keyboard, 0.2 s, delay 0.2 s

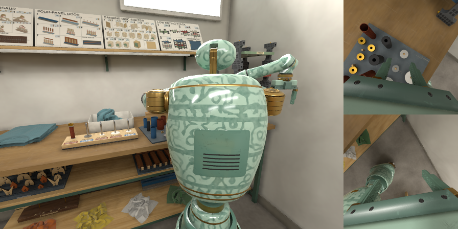R 611 178 915, 0 100 0, 100 0 -7, 110. L 161 304 1232, 30 91 29, 69 1 -73, 50. Base. Camera 445, 0 26 97, 100 1 0

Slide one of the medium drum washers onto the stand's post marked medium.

L> d9 f5 w3
